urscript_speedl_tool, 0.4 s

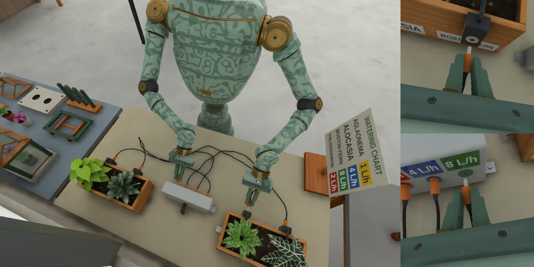R -141 847 306, -24 70 -67, -94 0 34, 13. L 169 817 185, -27 70 -66, -93 -2 36, 13. Base. Camera 902, -4 84 54, 100 4 0

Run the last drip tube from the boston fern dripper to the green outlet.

speedl(in_tool([0.008, 0.005, 0.016, -0.02, 0.02, -0.02]), a=5) # right
rq_move(255) # right
speedl(in_tool([0.017, 0.005, 0.011, -0.02, -0.02, -0.01]), a=5) # left
rq_move(255) # left
set_base([0.000, 0.000, 0.000])
